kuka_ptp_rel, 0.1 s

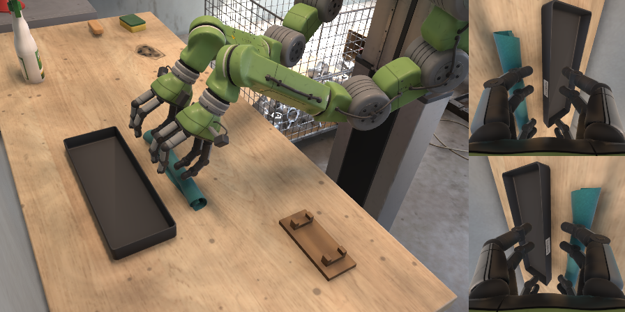R joints -17 -5 50 71 140 97 -14, 635 -74 78, 60 0 -80, -80 0 -60, 45, tips 18 -31 147, 18 30 147, -18 30 146, -18 -30 147. L joints -19 -4 49 71 139 98 -13, 634 62 79, 60 0 -80, 80 0 60, 45, tips 18 31 146, 18 -30 147, -18 -31 147, -18 30 146. Torso joints 751. Base. Camera 874 681 661, -41 -65 -64, -87 50 6

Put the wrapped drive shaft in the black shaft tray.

R: PTP_REL {A1 0.42, A2 1.37, A3 1.09, A4 -2.52, A5 -1.09, A6 4.62, A7 -2.62}
R: GRIP(44.9)
L: PTP_REL {A1 0.40, A2 1.27, A3 0.92, A4 -2.21, A5 -0.67, A6 4.26, A7 -2.27}
L: GRIP(45.3)
